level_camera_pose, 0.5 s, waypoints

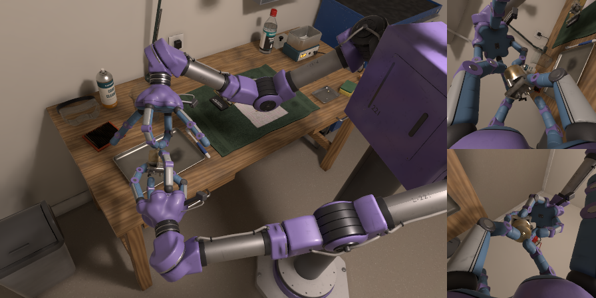R -120 702 607, 3 63 -78, -34 -73 -60, 14, tips 0 -17 163, 145 0 158, 0 17 163, -145 0 158. L -118 738 557, -27 0 96, 91 32 25, 38, tips 0 27 176, 60 0 179, -3 -31 179, -59 0 178. Camera 993, 8 75 66, 99 -10 0
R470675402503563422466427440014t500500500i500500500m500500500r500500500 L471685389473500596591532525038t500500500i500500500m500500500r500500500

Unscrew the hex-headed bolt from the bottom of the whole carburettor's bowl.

R470675401539549422472426439014 L471684389474500596591532525023t500472484m502552456
